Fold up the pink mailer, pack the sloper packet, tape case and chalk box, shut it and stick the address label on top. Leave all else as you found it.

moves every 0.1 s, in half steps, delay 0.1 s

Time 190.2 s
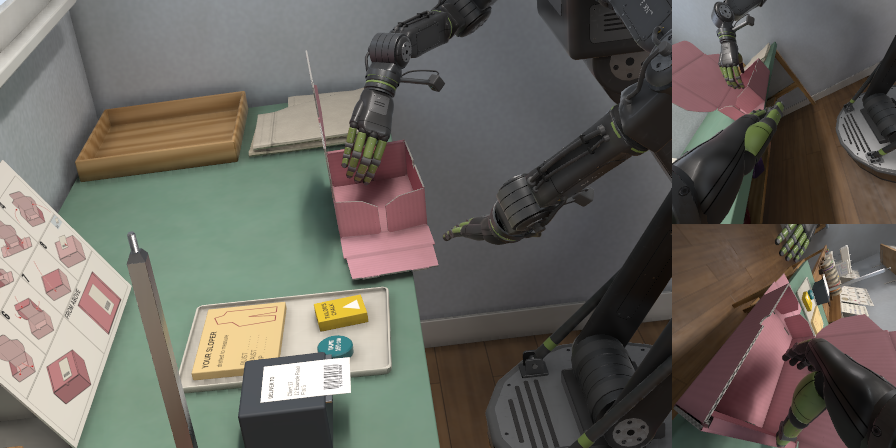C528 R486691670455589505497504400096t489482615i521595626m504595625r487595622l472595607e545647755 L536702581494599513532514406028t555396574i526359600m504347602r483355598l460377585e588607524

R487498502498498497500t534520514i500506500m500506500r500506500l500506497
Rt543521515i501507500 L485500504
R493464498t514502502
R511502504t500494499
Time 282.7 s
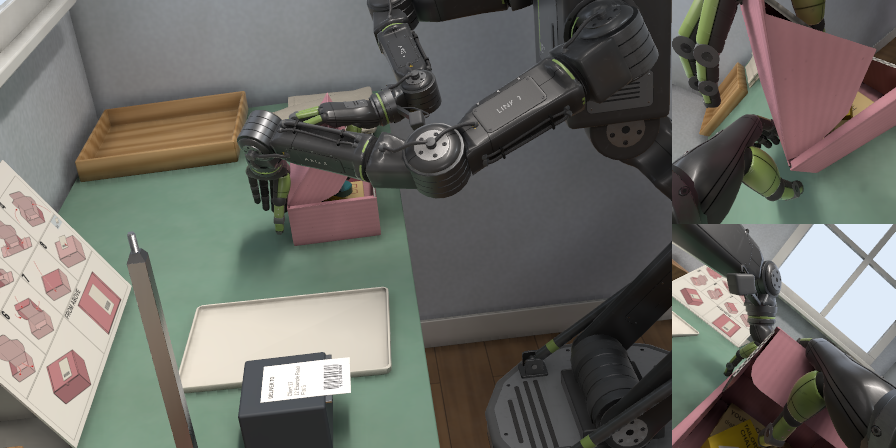C528 R464673648434574490427433486096t514479618i521614619m504615621r487616617l472612597e509635730 L447693639490599500500500400068t515494624i521411626m504411625r488411621l473409609e516652581

R516508505498500491500
R536508505498498481500 Li502502499
R548500504498498481500
R554488502499500488500t499500500e499490498
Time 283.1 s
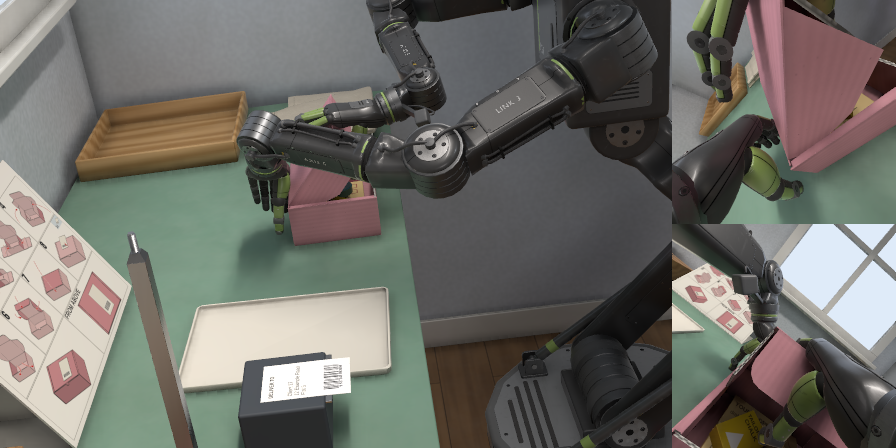C528 R469674648439579490423438486096t515480618i521614619m504615621r487616617l472612597e509635731 L447693639490599500500500400068t515494624i522413625m504411625r488411621l473409609e516652581

R552478499t500499500 Li500499500
R546472498
R549472498
R550474500 Li500499500
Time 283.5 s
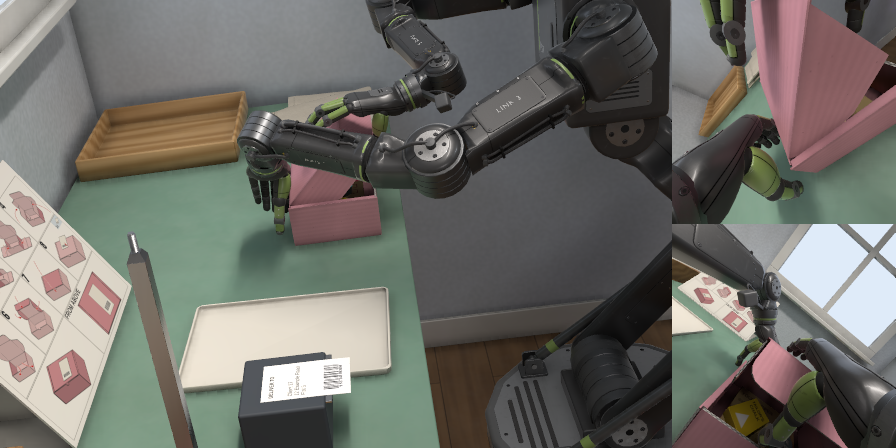C528 R479670648442581490421441486096t515479618i521614619m504615621r487616617l472612597e509633730 L448693639490599500500500400068t515494624i522412625m504411625r488411621l473409609e516652581

R534482502
R516492501502500499500 Li499499500
hold
Li500499501
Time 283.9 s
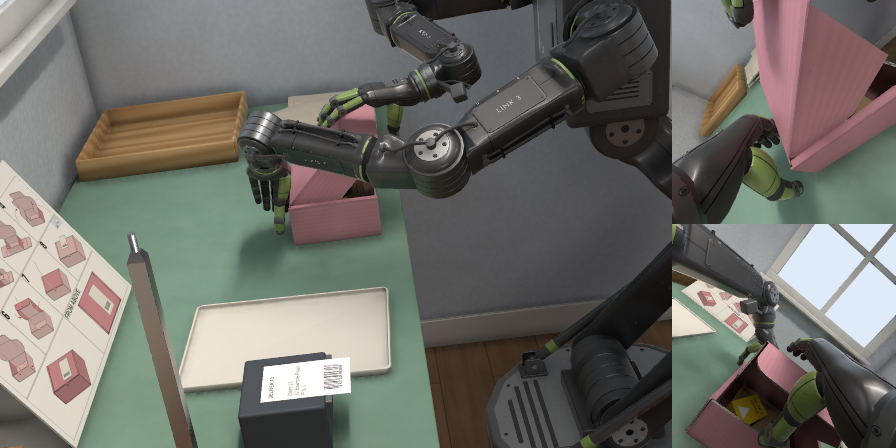C528 R485668648442581491420441486096t515479618i521614619m504615621r487616617l472612597e509633728 L448693639490599500499500400068t515494624i521412625m504411625r488411621l473409609e516652581

R501492502t500505503i500494504m500493504r500493504l500490507e498486501
R505458504500498500500t500511506i500489506m500487505r500487505l500485509
R506424505500496500500t500511506i500487506m500487504r500487504l500486508 Li500501500
R489420506t500511504i500486503m499488502r500489502
